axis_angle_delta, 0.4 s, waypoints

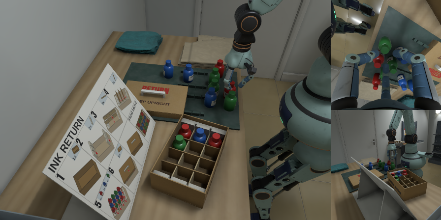R 302 32 137, 0 1 -100, 100 -7 0, 37, tips 0 -26 147, 23 13 146, -23 13 146. Base. Camera 418 824 732, 13 -71 -69, -98 -17 -1

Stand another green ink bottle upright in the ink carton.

position: -0.2 -0.1 -2.1; rotation: -0.37 -0.93 0.01 0.5; gripper: 3.7; thumb: 0.0 0.0 0.0; index: -0.1 -0.1 0.0; middle: 0.0 0.0 0.0
base: 0.0 0.0 0.0
